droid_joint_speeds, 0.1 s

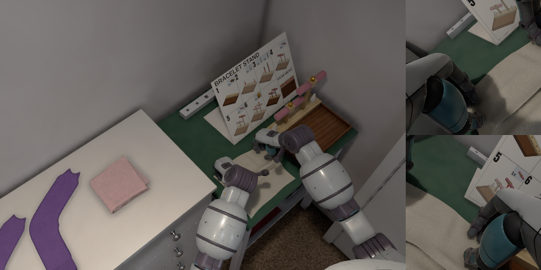R joints 38 17 -17 89 27 -71 -8, 762 -163 21, 0 -1 -100, 91 41 -1, 20, tips 21 38 153, 30 78 154, 6 78 155. L joints 35 10 -36 99 -7 -86 47, 682 18 20, -1 0 -100, -98 -22 1, 20, tips 22 -38 153, 30 -78 154, 6 -78 154. Torso joints 539. Base. Camera 52 279 1364, 53 -14 -83, -26 -97 0

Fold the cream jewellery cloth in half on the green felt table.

[0.04, -0.02, -0.01, -0.06, 0.00, 0.02, -0.01, 0.83, 0.000, 0.000, 0.000, 0.000, 0.000, 0.000, 0.010, -0.001, -0.002, 0.03, -0.01, 0.01, -0.06, 0.01, 0.03, -0.01, 0.82, 0.000, 0.000, 0.000, 0.000, 0.000, 0.000, 0.000, 0.000, 0.000, 0.000, 0.000, 0.000, 0.00]
